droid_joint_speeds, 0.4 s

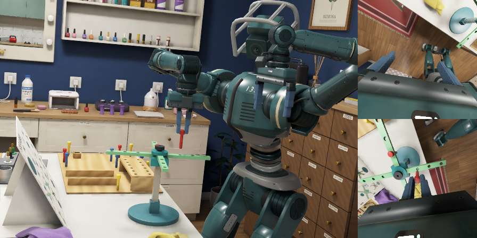R joints 111 0 -93 80 -69 91 14, 415 81 300, 0 1 -100, -91 41 0, 15. L joints 13 128 13 114 -45 96 -153, 297 349 418, 0 0 -100, 0 -100 0, 110. Torso joints 411. Base. Camera 1264 1336 603, -54 -82 -17, -84 54 10

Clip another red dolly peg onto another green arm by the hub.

[-0.03, 0.00, -0.02, 0.02, -0.03, -0.03, 0.01, 1.00, 0.00, 0.00, 0.00, 0.00, 0.00, 0.00, 0.00, 0.00, 0.000, 0.000, 0.000, 0.000]
